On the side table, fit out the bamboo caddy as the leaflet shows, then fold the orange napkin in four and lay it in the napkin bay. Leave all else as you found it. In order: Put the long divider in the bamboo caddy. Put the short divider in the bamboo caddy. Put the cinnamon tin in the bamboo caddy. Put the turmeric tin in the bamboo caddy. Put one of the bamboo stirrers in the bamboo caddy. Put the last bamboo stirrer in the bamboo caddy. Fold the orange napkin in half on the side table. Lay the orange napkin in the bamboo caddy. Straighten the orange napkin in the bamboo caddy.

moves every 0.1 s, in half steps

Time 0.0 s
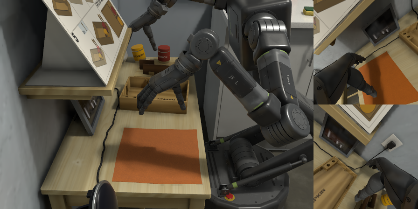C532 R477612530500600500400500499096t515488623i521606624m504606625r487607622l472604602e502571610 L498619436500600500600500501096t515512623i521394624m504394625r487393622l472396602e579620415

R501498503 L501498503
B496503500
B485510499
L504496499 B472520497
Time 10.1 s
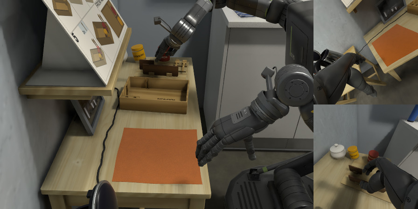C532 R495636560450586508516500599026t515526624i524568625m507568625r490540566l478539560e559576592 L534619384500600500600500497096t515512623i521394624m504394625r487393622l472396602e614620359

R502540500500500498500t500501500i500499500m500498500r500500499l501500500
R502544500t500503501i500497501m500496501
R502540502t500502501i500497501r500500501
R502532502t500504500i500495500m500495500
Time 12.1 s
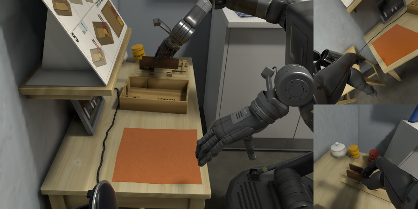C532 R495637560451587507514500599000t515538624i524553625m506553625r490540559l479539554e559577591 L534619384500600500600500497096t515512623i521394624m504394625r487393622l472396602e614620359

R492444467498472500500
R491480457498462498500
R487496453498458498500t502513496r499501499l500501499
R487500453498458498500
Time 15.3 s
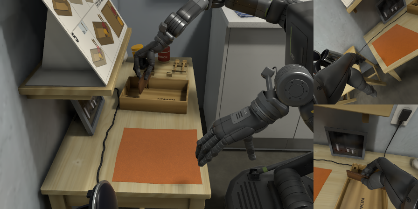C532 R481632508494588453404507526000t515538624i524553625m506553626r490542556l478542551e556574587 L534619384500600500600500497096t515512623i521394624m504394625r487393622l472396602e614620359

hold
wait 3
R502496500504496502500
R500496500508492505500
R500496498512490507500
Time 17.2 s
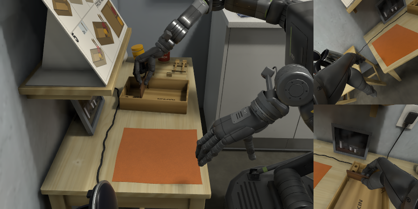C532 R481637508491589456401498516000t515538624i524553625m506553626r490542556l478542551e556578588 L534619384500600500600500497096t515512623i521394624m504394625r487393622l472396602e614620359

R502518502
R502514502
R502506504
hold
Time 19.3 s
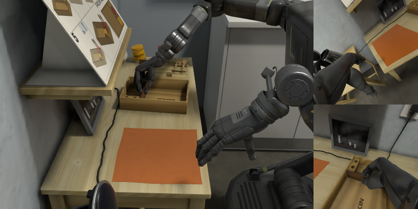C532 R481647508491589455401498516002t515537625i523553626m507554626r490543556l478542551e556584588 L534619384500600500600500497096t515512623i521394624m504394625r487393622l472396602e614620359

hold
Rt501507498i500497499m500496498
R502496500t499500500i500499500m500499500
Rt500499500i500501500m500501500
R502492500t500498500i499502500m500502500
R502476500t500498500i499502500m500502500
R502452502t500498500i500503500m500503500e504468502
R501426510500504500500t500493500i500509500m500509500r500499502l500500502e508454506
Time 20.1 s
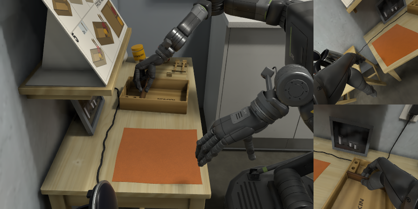C532 R481643508491589455401498516007t514535625i522556626m506556626r490543556l478542551e556582588 L534619384500600500600500497096t515512623i521394624m504394625r487393622l472396602e614620359

R503416520502512498500t501491499i501512499m500511499r500498506l500499503e510448507
R504438536504524494500t501493500r500499505l501498506e510460507
R503470548507532490500e508472505
R504494556507538488500r500500502l500500503
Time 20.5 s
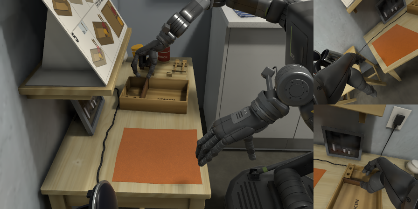C532 R481632514488590459404500529026t515526624i523567625m507567625r490542562l479540556e558574589 L535619384500600500600500497096t515512623i521394624m504394625r487393622l472396602e614620359

R504498558507540488500r500500502l500500502
R504498558507540488500r500500502l500500502
R502498560509540489500r500500502
R502498560509540489500
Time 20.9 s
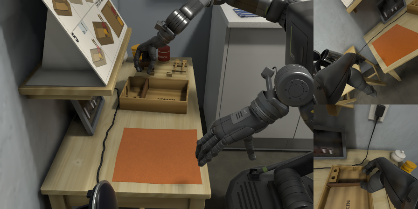C532 R482632525485593467415506553027t515526625i523568625m507567625r490541564l478540559e558571590 L534619384500600500600500497096t515512623i521394624m504394625r487393622l472396602e614620359

R502496558509540489500r500499501
R502496558507538488500r500499501
R504496556507538488500
R502498558507540488500
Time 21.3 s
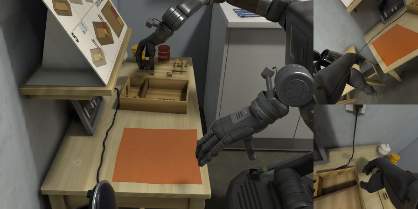C532 R482632535485595474430508571027t515526625i523568625m507567625r490540565l478540559e558570589 L534619384500600500600500497096t515512623i521394624m504394625r487393622l472396602e614620359

R502498558509540489500r500500501
R502498560509540489500
R502496558509538489500
R502498558509540489500e491492481
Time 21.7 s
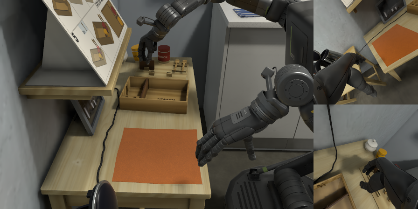C532 R482632548487598484455509589027t515526625i523568625m507567625r490540566l478540559e557569587 L534619384500600500600500497096t515512623i521394624m504394625r487393622l472396602e614620359

R502498558509540489500
R502498558507540488500
R502498560507540488500
R500500560507540488500
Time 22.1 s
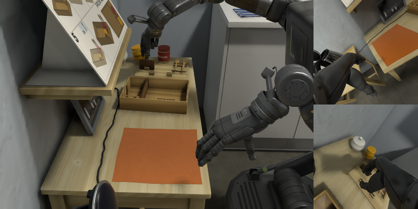C532 R482632558491599491477507597027t515526625i523568625m507567625r490540566l478540559e555569584 L534619384500600500600500497096t515512623i521394624m504394625r487393622l472396602e614620359

R500500558509538489500
R503506554509538489500
R503512550509536491500
R501514540506530492500
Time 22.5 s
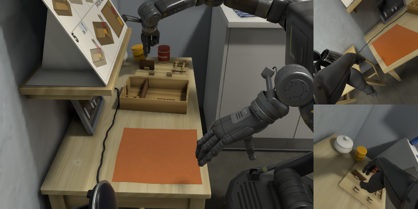C532 R482633570498600498506502600027t515526625i523568625m507567625r490540566l478540559e552571579 L534619384500600500600500497096t515512623i521394624m504394625r487393622l472396602e614620359

R502512530504522494500
hold
hold
R502498502
hold
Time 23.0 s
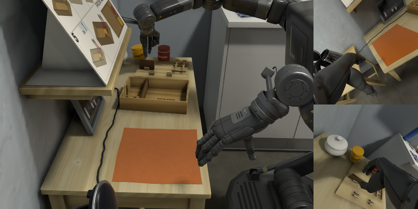C532 R483635573500600500515500599027t515526625i523568625m507567625r490540566l478540559e551573577 L534619384500600500600500497096t515512623i521394624m504394625r487393622l472396602e614620359

hold
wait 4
R502510502500502500500t500502499i500501500
R502526502t500506499i500499500m500498500r500500499
R502540502t500503500r499500500
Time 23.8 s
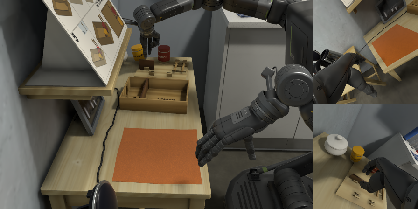C532 R482637574500600500516500599024t515528624i523568625m507567625r490540566l478540559e551574577 L534619384500600500600500497096t515512623i521394624m504394625r487393622l472396602e614620359

R502542502t500503500i500496500m500495500r499500500
R502538502t500503500i500496500r500500501
R502532502i500496500m500495500r501500500
R502520502t500503500i500496500m500495500l501499501
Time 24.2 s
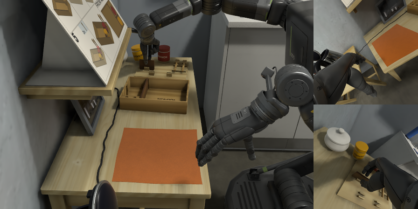C532 R482645574500600500516500599016t515532624i523564625m507562625r490540566l478540559e550578576 L534619384500600500600500497096t515512623i521394624m504394625r487393622l472396602e614620359

Rt500503500i500496500m500495500
R502500500t500503500i500496500m500495500
Rt500503500i500496500m500495500
Rt499503500i500496500m500495500
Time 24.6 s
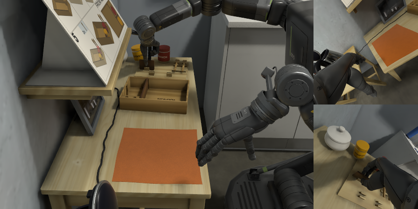C532 R482646574500600500516500599007t516536624i523559625m507555625r491540566l479539560e550579576 L534619384500600500600500497096t515512623i521394624m504394625r487393622l472396602e614620359

Rt499503500i500495500m500495500
Rt500499500i500495500m500499500
Ri500495500m500500499
Rt500503499i500499500m499497499
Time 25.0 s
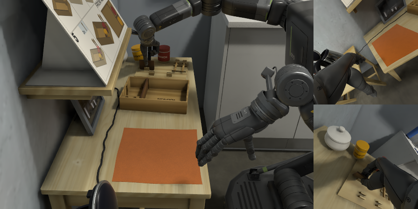C532 R482646574500600500516500599004t515535624i524554626m507554626r491540566l479539560e550579576 L534619384500600500600500497096t515512623i521394624m504394625r487393622l472396602e614620359

Rt500510498i499499499m499495498r500500498l500501498
Rt501515496i499497498m499493497r500500497l500500497
Ri499496498m500493497
R502494502i499494497m500492496r500500497l501500497
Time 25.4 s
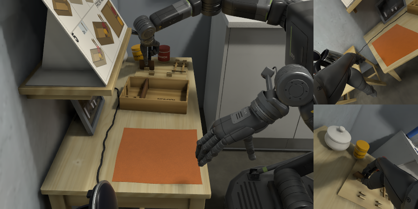C532 R482646574500600500516500599001t515538624i523554625m506553626r491540564l479539557e550579576 L534619384500600500600500497096t515512623i521394624m504394625r487393622l472396602e614620359

R502476502i499494498r499500497
R502450500498502502500l501501498
R506422498498508502500i499495498r500500497l500500498
R510410493496518502500
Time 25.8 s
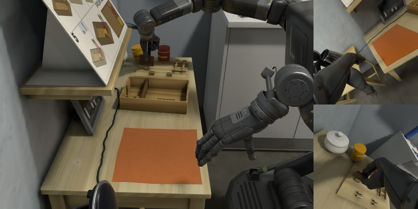C532 R483638573500600500518500598000t516538624i524554625m507553626r490540560l479540555e551575577 L534619384500600500600500497096t515512623i521394624m504394625r487393622l472396602e614620359

R515432487496528502500r500501497l500500498
R519464481494536504500
R519488479494540504500e495496484
R521494479492542503500r500501498l500501499e495490484
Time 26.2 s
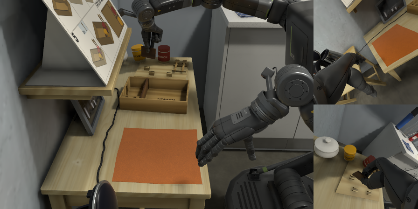C532 R485630570497600497535504594001t516538624i524554625m507553626r490541558l479540553e551572575 L535619384500600500600500497096t515512623i521394624m504394625r487393622l472396602e614620359

R521494479492544503500e495490484
R521492479492544503500e497490486
R521494477494542504500r499501499l500501499e499490488
R521492477494542504500
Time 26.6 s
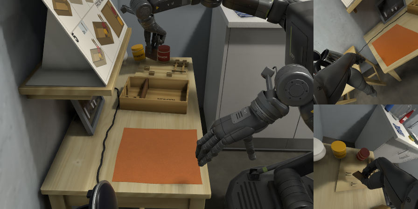C532 R489629565493600493562510577001t516538624i524554625m507553626r490542556l478541552e550569572 L534619384500600500600500497096t515512623i521394624m504394625r487393622l472396602e614620359

R521496477494542504500
R517494479494542504500
R517496479496544504500e496496494
R516496477498544502500e499492488
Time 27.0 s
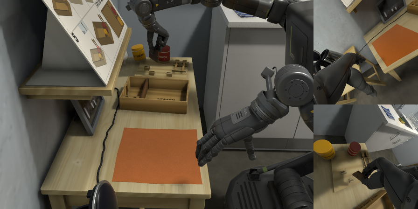C532 R492628561488599492581514556001t516538624i524554625m507553626r490542556l478541551e550569572 L534619384500600500600500497096t515512623i521394624m504394625r487393622l472396602e614620359

R514496475498542502500
R512494475498542502500
R512496477498542502500
R512496477498544502500
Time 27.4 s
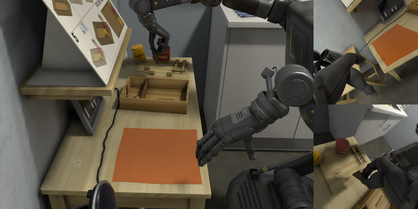C532 R494627556485599496594515531001t516538624i524554625m507553626r490542556l478541551e550569571 L534619384500600500600500497096t515512623i521394624m504394625r487393622l472396602e614620359

R512496477500544502500
R512496477500544502500
R512498475498542502500m498491496r500501500
R510498475498542500500
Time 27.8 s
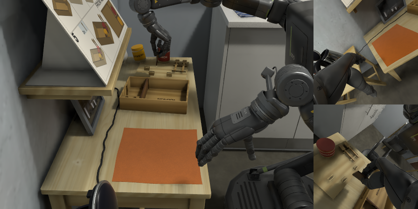C532 R496627551483599500599517503000t516538624i524554625m507552626r490542556l478541551e550569572 L534619384500600500600500497096t515512623i521394624m504394625r487393622l472396602e614620359

R508498474498544500500
R504498474498544500500
R502498472498544500500
R502500472498542498500
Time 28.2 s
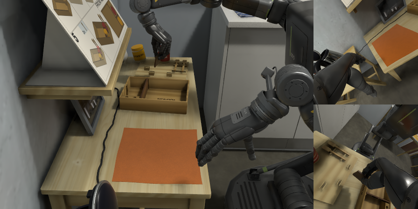C532 R496627546484599503596516478000t515537624i524554625m505552626r490543556l478541551e550570572 L534619384500600500600500497096t515512623i521394624m504394625r487393622l472396602e614620359

R500500472496542496500
R500500472496542496500t500513495
R498500470496544496500
R498500470498542496500
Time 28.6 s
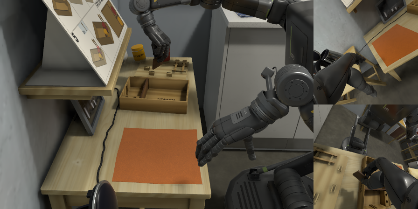C532 R496628540488599506585513449000t515538624i524554625m505552626r490543556l478541551e549571572 L534619384500600500600500497096t515512623i521394624m504394625r487393622l472396602e614620359

R496502472496542498500
R494500472496542498500
R490500471496544498500e502498502
R486500471496544498500e498504500
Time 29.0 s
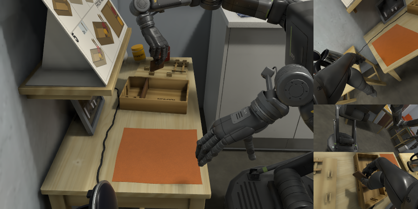C532 R495628535492599507570510430000t515538624i524554625m505552626r490543556l478541551e550572573 L534619384500600500600500497096t515512623i521394624m504394625r487393622l472396602e614620359

R480502471496542498500
R476504472494542498500
R470504470494544498500
R466504472494544500500t499513496i499495499
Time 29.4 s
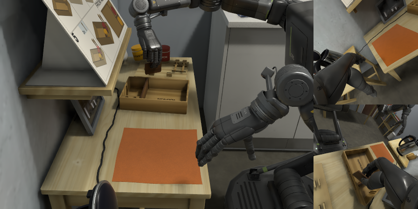C532 R490629528497600506544507411000t515538624i524554625m505552626r490543556l478541551e549574571 L534619384500600500600500497096t515512623i521394624m504394625r487393622l472396602e614620359

R462504471494542500500
R460504473494542500500
R458504473494542500500
R458504473496542500500
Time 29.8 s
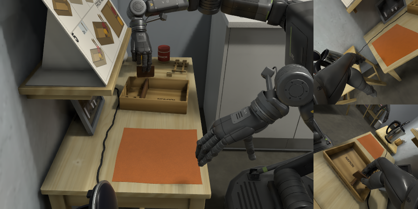C532 R482630523499600503517503402000t515537624i524554626m505552626r490543556l478541551e547576568 L534619384500600500600500497096t515512623i521394624m504394625r487393622l472396602e614620359

R460504471496542500500
R462504473496540500500
R469502480496532500500
R479500487496524502500
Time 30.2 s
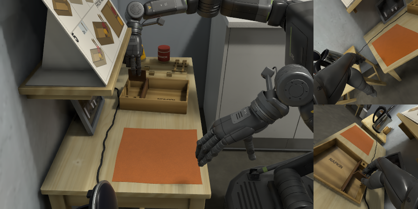C532 R474631517500600501492501400000t515537624i524554626m505552626r490543556l478541551e546578564 L534619384500600500600500497096t515512623i521394624m504394625r487393622l472396602e614620359

R488498493
hold
hold
R504498502500500500500
hold
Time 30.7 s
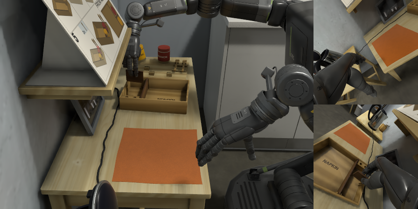C532 R473631516499600500486499401000t515537624i524554626m505552626r490543556l478541551e546578563 L534619384500600500600500497096t515512623i521394624m504394625r487393622l472396602e614620359

R502498502
hold
hold
hold
hold
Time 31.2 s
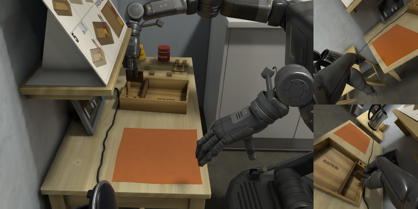C532 R473632516500600500486500401000t515537624i524554626m505552626r490543556l478541551e546578563 L534619384500600500600500497096t515512623i521394624m504394625r487393622l472396602e614620359

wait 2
R504500500498494500500
R504504500498488500500
R504506498498484500500
R504508500500486500500t498512496i499494498m500491495
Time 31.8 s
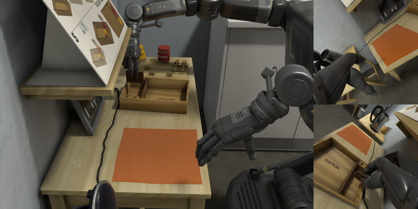C532 R473632516500600499492499400000t515537624i524554626m505552626r490543556l478541551e545580560 L534619384500600500600500497096t515512623i521394624m504394625r487393622l472396602e614620359

R504510500
R504514502500496500500
R504518502
R502522502
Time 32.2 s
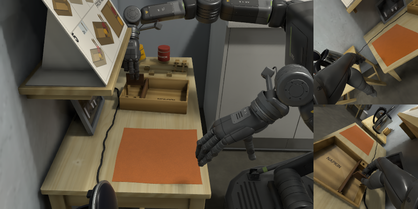C532 R473635516500600499496499400000t515537625i524553626m506552626r490543556l478541551e545582558 L534619384500600500600500497096t515512623i521394624m504394625r487393622l472396602e614620359

R502524500
R502524500
R504516502
hold
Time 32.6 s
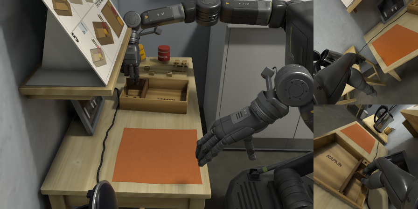C532 R473640515500600499496499400000t515537625i524553626m506552626r490543556l478541551e544584558 L534619384500600500600500497096t515512623i521394624m504394625r487393622l472396602e614620359

hold
hold
hold
R502510502
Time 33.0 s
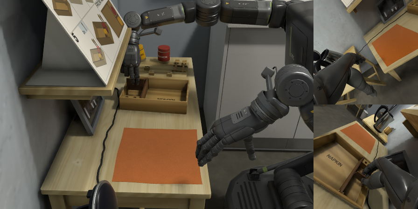C532 R473640516500600499496499400000t515537625i524553626m506552626r490543556l478541551e545584558 L534619384500600500600500497096t515512623i521394624m504394625r487393622l472396602e614620359

R502522502
R502532500
R502530502
R504522502
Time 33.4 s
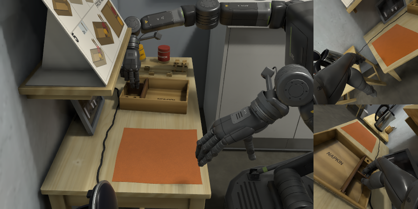C532 R473645515500600499496499400000t515537625i524553626m506552626r490543556l478541551e544588557 L534619384500600500600500497096t515512623i521394624m504394625r487393622l472396602e614620359

R504514502
hold
R502504502
hold
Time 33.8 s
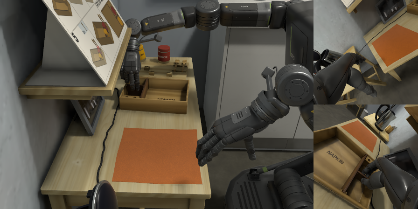C532 R473647516500600499496499400000t515537625i524553626m506551625r490543556l478541551e544588557 L535619384500600500600500497096t515512623i521394624m504394625r487393622l472396602e614620359

Rt500513496m499492496
hold
hold
R504502502t500506498i499497499m500496498
R504500502t499500500i500499500m501500500
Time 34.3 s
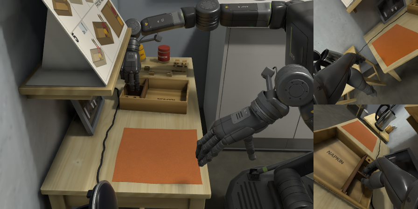C532 R473647515500600499496499400001t515536625i524553626m506552625r490543556l478541551e544589556 L534619384500600500600500497096t515512623i521394624m504394625r487393622l472396602e614620359

Rt500499500i500501500m500501500
R502496502t500499500i500502500m500502500
R502476502t500498500i500503500m500502500
R504450502t500501500i500499500m500499500
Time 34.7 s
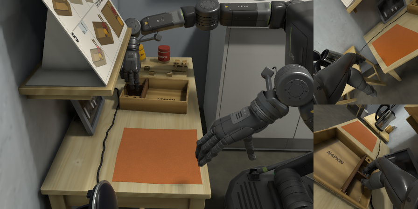C532 R473645516500600499496499400006t514534625i524556626m506554626r490543556l478541551e544588557 L534619384500600500600500497096t515512623i521394624m504394625r487393622l472396602e614620359

R510420507500494502500t500496500i500505500m500505500r500500501l500500501
R517412515502486502500t500491500i500510500m500512500r500498503l500500503
R526434526504474502500t500486500i500516500m500518500r500497504l500499503
R536466534504464500500t500483500i500518500m500519500r500499504l501498505
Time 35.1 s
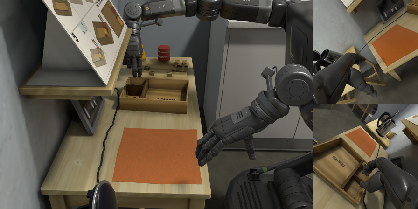C532 R476631519499600500508501400029t514524625i524568626m506568626r490541559l478541554e545580560 L535619384500600500600500497096t515512623i521394624m504394625r487393622l472396602e614620359

R541488541506458500500t501482500i500518500m500518500r500500503l501498504
R543492543506456500500t501482499i500517499m500517499r500500502l500500503
R543494543506456502500t500482499i500517499m500517499r500500502l500500502
R545494541506456502500t500489500m500512500r500500502
